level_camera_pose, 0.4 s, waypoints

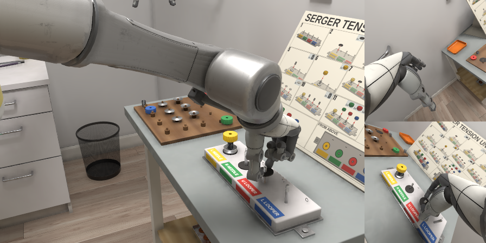R 133 353 557, -2 100 6, 67 -3 74, 11, tips 17 32 122, 18 69 123, 7 48 70, -11 46 62. L -97 134 1251, 0 100 0, -97 0 -24, 104, tips 9 10 133, 25 -112 135, 6 -113 135, -11 -113 131. Base. Camera 1222, -2 41 91, 100 4 0
R533588389498600506567497574011t500500500i500500500m500500500r500500500 L476534563500600500403500476104t500500500i500500500m500500500r500500500 B500500500

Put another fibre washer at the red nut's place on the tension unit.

R533593389498600506567497574000t500505499i501495498
